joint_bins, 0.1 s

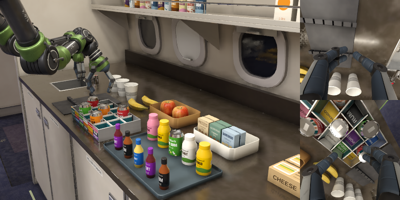R joints -36 25 74 -38 -92 -101, 564 50 146, -1 2 -100, -69 72 2, 59, tips 0 -38 146, 12 38 147, -12 37 147. L joints 9 27 68 -38 -82 -107, 636 374 127, 0 0 -100, 16 99 0, 12, tips 0 15 145, 12 -14 147, -12 -14 146. Torso joints 836. Base. Camera -191 -1174 579, 62 72 -32, 76 -65 -1

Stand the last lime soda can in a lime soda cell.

136 122 138 130 130 120 118 128 128 128 128 128 128 128 128 128 128 128 128 128 128 128 24 128 128 128 128 128 128 128 128 128 128 128 128 128
